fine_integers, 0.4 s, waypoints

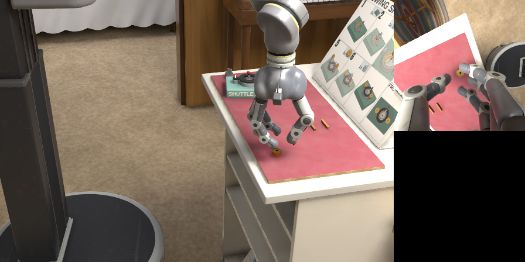R 595 -344 68, 4 -1 -100, -96 27 -4, 36, tips 0 -31 176, 30 8 176, 0 29 178, -30 7 176. Base. Camera 386 -1414 717, 2 86 -51, 100 -2 -1
59523,-34396,6813,-18851,24756,-498,3640,0,-3068,17577,3034,750,17575,0,2901,17779,-3034,702,17555,0,0,0

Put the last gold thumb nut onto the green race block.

59520,-34389,6460,-18848,24756,-496,3640,0,-3041,17570,3034,1066,17783,0,2887,17786,-3034,1001,17769,-16,0,3
